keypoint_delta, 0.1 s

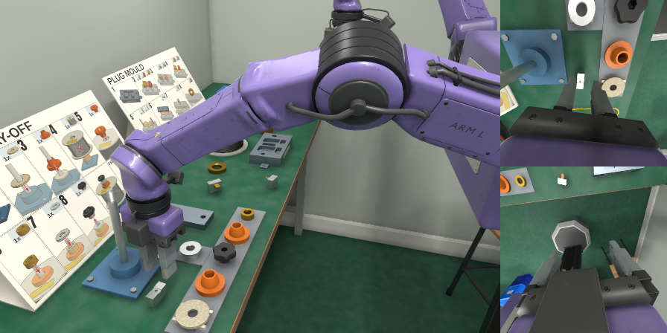R 213 261 913, 0 100 0, 23 0 97, 94. L -161 479 519, 1 100 0, 88 -1 -48, 31. Base. Camera 553, 0 48 88, 100 1 0

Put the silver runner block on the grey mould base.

R500500500 L488528488500501504496500496
